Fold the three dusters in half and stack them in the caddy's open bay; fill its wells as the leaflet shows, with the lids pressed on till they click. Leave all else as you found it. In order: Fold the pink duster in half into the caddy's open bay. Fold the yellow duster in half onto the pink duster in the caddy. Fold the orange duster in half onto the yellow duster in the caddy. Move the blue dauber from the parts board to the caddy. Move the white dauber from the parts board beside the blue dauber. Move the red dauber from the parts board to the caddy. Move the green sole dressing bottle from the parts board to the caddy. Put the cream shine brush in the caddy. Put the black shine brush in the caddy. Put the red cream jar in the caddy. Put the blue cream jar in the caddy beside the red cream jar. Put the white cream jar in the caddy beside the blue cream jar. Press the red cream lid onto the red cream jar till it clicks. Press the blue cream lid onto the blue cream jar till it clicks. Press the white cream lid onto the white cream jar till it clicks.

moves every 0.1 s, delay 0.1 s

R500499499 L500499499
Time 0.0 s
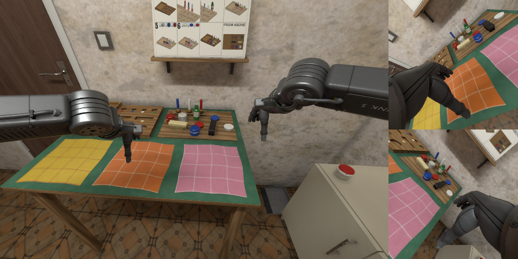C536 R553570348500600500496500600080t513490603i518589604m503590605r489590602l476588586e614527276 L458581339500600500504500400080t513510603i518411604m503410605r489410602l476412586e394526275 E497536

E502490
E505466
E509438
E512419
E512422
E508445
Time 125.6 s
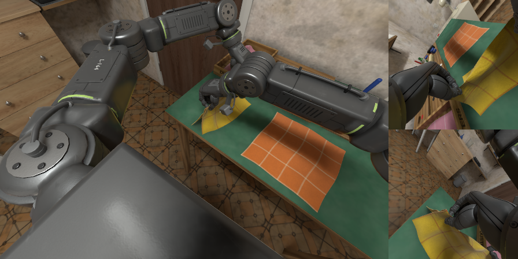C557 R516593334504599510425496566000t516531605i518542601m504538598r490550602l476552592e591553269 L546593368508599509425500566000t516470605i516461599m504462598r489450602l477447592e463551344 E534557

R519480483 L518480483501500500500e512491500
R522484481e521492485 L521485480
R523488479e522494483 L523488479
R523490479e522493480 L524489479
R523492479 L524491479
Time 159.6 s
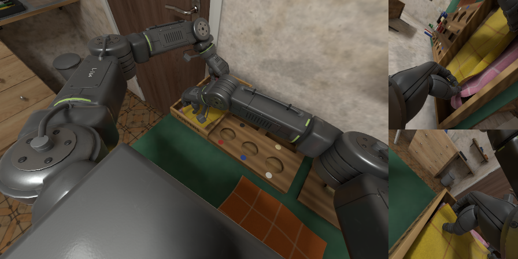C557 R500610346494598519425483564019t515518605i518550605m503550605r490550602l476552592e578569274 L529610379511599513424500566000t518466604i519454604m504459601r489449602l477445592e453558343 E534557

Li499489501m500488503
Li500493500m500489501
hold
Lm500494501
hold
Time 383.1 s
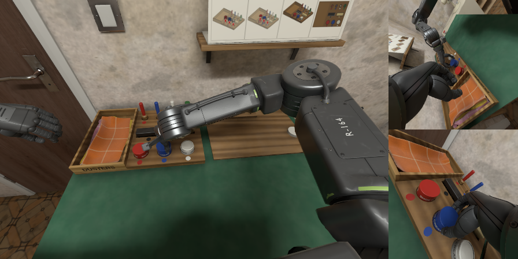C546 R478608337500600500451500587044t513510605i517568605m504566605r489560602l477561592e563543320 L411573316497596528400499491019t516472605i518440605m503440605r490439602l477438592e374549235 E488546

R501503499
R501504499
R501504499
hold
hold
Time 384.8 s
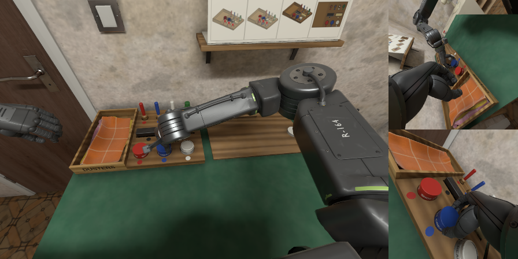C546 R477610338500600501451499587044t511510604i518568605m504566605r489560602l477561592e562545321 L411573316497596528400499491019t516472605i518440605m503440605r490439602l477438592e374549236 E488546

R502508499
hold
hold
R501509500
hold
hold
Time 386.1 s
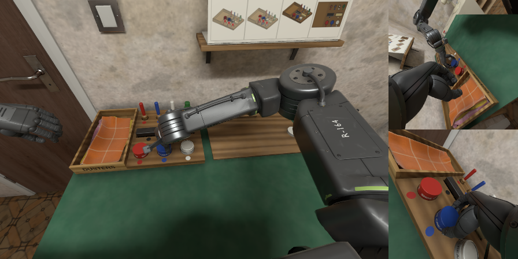C546 R477611338499600501451499587044t512510604i518567605m504566605r489560602l477561592e562545321 L411573316497596528400499491019t516472605i518440605m503440605r490439602l477438592e374549236 E488546

R502512499
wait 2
R501512499
hold
R501512499
R502512499
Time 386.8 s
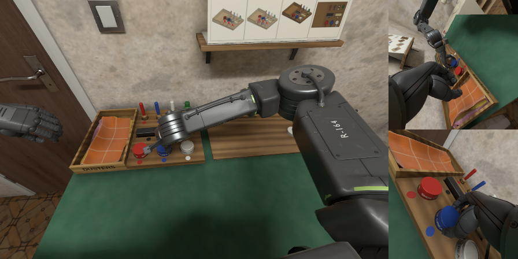C546 R477611338499600501451499587043t511510604i518567605m504566604r489560602l477561592e562546322 L411573317497596528400499491019t516472605i518440605m503440605r490439602l477438592e374549236 E488546

hold
R502512499
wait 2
R502508499
R501504499
R501500499
R501497499
R502495499
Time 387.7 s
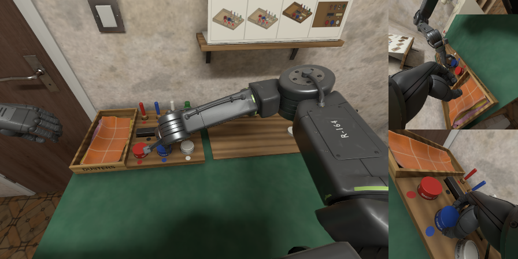C546 R477611338500600500451499587044t511510604i518567605m504566604r489560602l477561592e562545321 L411573316497596528400499491019t516472605i518440605m503440605r490439602l477438592e374549236 E488546

R502494499
Rt503536490i499480496m499487498
R501496498t502528493i499484497m499490498
Rt502528494m500489498
hold
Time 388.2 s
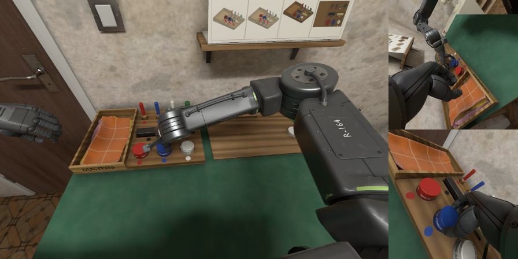C546 R478609337500600500451500587044t512511604i518568605m503566605r489560602l477561592e563545320 L411573316497596528400499491019t516472605i518440605m503440605r490439602l477438592e374549235 E488546

Ri500483497
Rt502532492i500481497m501488497
Rt501528493i500483497m501489497
Rt502531492i499481497m500488497
R501500499t503536488i499478495m500486496
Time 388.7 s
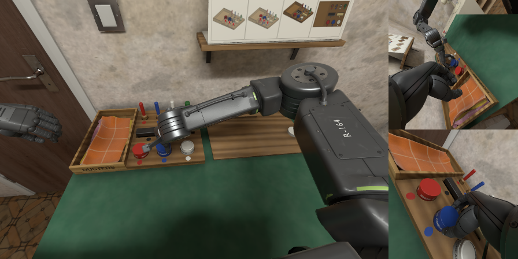C546 R477609337500600500451500587044t511511604i519568605m504567605r489560602l477561592e563545320 L411573316497596528400499491019t516472605i518440605m503440605r490439602l477438592e374549235 E488546

R501502499t504538488i499477495m500485496
R501503499t503530492i499481496m501487497
R501504499t502527494i499483497m501488497
hold
hold
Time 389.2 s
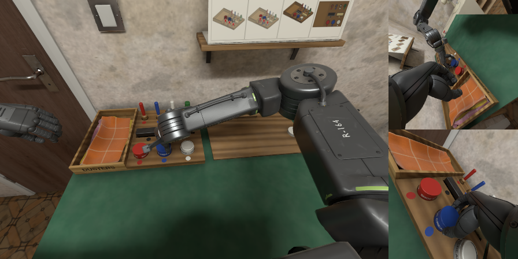C546 R477610337500600500451500587044t511511604i519568605m504567605r489560602l477561592e563545321 L411573316497596528400499491019t516472605i518440605m503440605r490439602l477438592e374549235 E488546

hold
Rt502521496i499487498m500491498
Rt501507500i500496500m500497500
Rt500499500i500501500m500501500r500501500l500501500
Rt500499500i500501500m500501500r500502500l500502500
R502500499t500499500i500502500m500502500r500503500l500503500
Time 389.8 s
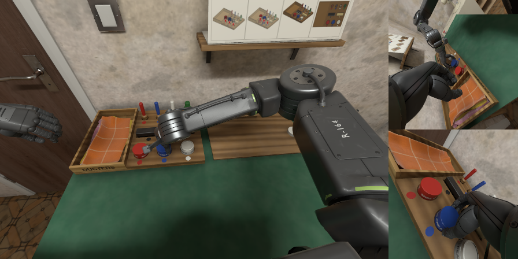C546 R477611337500600500451500587048t511508605i519570605m504568605r489561602l477562592e563545321 L411573316497596528400499491019t516472605i518440605m503440605r490439602l477438592e374549235 E488546

Rt500498500i500502500m500502500r500503500l500503500
Rt500494499i500506500m500506500r500507500l500507500
Rt501490499i500510500m500510500r500514500l500514499
Rt501489500i499511500m500513500r500516500l500516497
Rt501493500m500508500r500514500
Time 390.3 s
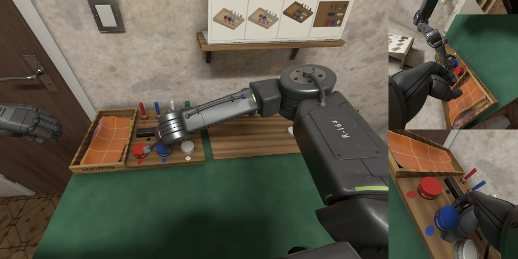C546 R478611337500600500451500587067t511499604i519580606m504578605r489574602l477577591e563545321 L411573316497596528400499491019t516472605i518440605m503440605r490439602l477438592e374549235 E488546

Ri499502500l500505498
Rt501500500
R501498499
R501493499
R503486500
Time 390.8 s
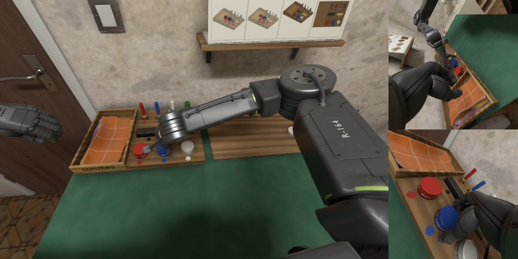C546 R478610337500600500451500587073t513496604i518582606m504582605r489582602l477582589e563545321 L411573316497596528400499491019t516472605i518440605m503440605r490439602l477438592e374549235 E488546

R516478502500501500500e515484496
R528474504
R527479504500501500500
hold
hold
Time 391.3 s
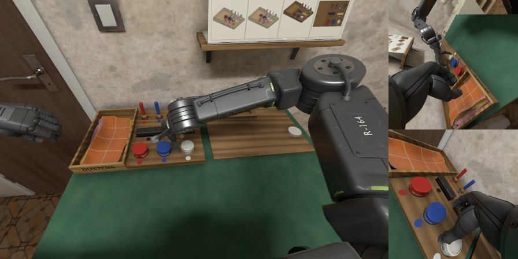C546 R485602339500600500452500588072t513497604i518582606m504582605r489582602l477582589e571540319 L411573316497596528400499491019t516472605i518440605m503440605r490439602l477438592e374549235 E488546

hold
hold
hold
R522499503501501500500
R541498506501502500500
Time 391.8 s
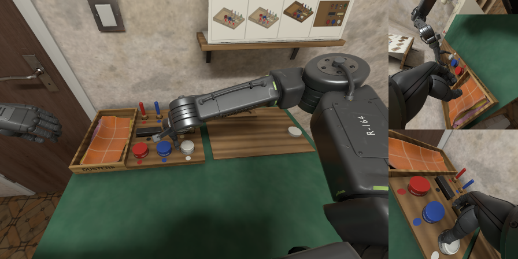C546 R486602339500600500452500588072t513497604i518582606m504582605r489582602l477582589e572539318 L411573316497596528400500491019t516472605i518440605m503440605r490439602l477438592e374549235 E488546

R558498509
R562498509500503500500e555501479
R563499509e556501474
R562499509499503500500e551501471
R562500510
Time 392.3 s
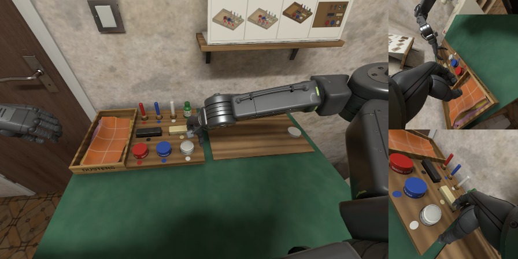C546 R511602343500600501455499590072t513497604i518582606m504582605r489582602l477582589e595541308 L411574316497596528400500491019t516472605i518440605m503440605r490439602l477438592e374549235 E488546

R562501510500502500500
R562502511500502499500
R562503511500502499500
R561503512500502499500
R561503512500502500500
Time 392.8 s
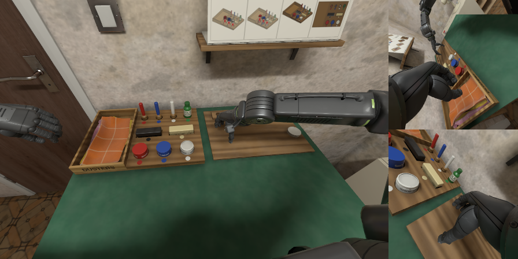C546 R534602347500600500458500591072t513497604i518582606m504582605r489582602l477582589e610544296 L411573316497596528400499491019t516472605i518440605m503440605r490439602l477438592e374549235 E488546

R561503512500502500500e528508462
R561503511500502500500
R561503511500502500500
R561503511500502500500
R561503512500502499500
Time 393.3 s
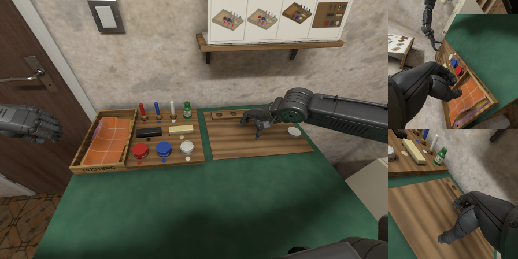C546 R562604352499600500460500592072t513497604i518582606m504582605r489582602l477582589e623550276 L411574316497596528400499491019t516472605i518440605m503440605r490439602l477438592e374549235 E488546

R561503512500502499500
R561503512500502499500
R561503511500502500500
R561503511500502500500
R561504511
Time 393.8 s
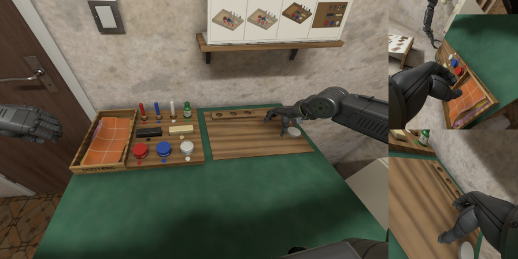C546 R588606357499600500463500593072t513497604i518582606m504582605r489582602l477582589e627553267 L411574316497596528400499491019t516472605i518440605m503440605r490439602l477438592e374549235 E488546

R559508512501502499500
R556514512
R545517510
R533517507
R518518504
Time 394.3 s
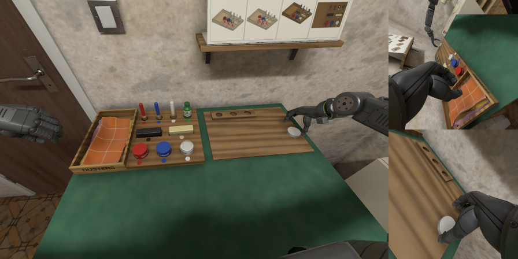C546 R609611361500600500464500593072t513497604i518582606m504582605r489582602l477582589e627553267 L411574316497596528400499491019t516472605i518440605m503440605r490439602l477438592e373549235 E488546

R508519501
R502514500
R500508499
hold
hold
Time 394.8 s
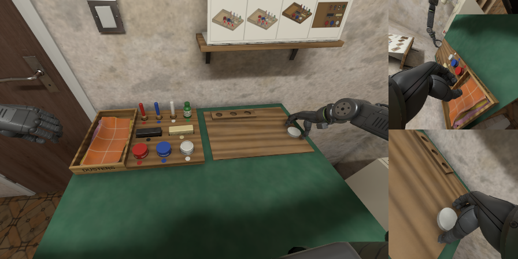C546 R611617362500600500464500593072t513497604i518582606m504582605r489582602l477582589e626554269 L411574316497596528400499491019t516472605i518440605m503440605r490439602l477438592e373549235 E488546

hold
hold
hold
R499499499
hold
R499499498
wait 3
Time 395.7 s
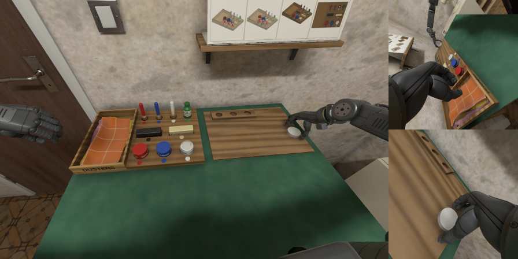C546 R611617361500600500465500594072t513497604i518582606m504582605r489582602l477582589e626554269 L411574316497596528400499491019t516472605i518440605m503440605r490439602l477438592e373549235 E488546

hold
R499500501
R499502501
R499503501
R499504500
R500503500
R500503499
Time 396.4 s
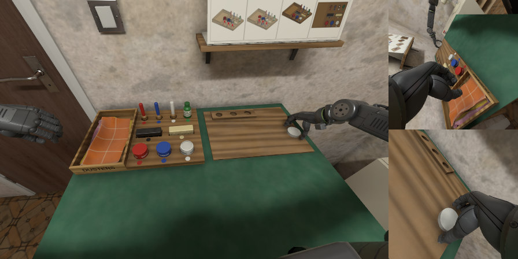C546 R611618362500600500465500594072t513497604i518582606m504582605r489582602l477582589e626554270 L411574316497596528400499491019t516472605i518440605m503440605r490439602l477438592e373549235 E488546

R500503499
R499503499
hold
R500499499
hold
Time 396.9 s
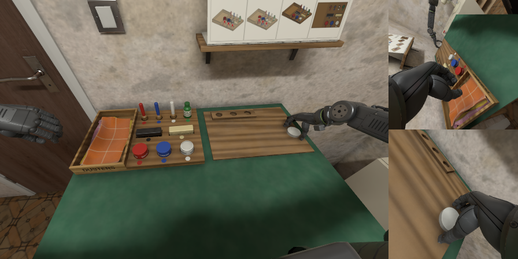C546 R611619362500600501465499594072t513497604i518582606m503582605r489582602l477582589e626554270 L411574316497596528400499491019t516472605i518440605m503440605r490439602l477438592e374549235 E488546

hold
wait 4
R500499500
R501498500
hold
hold
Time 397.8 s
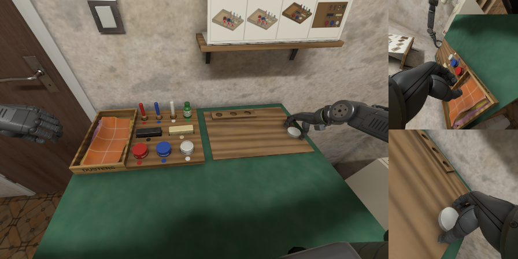C546 R611619362500600500465500594073t513497604i518582606m504582605r489582602l477582589e626554270 L411574316497596528400499491019t516472605i518440605m503440605r490439602l477438592e373549235 E488546

hold
Rt500504500i500498500m500497500r500498500l500498501
Rt500506500i500496500m500495500r500496500l500496502
Rt500506500r500496500
Rt500506500i500496500m500495500r500496500l500496502
Rt500506500i500496500m500495500r500495500l500495501
Rt500506500m500495500
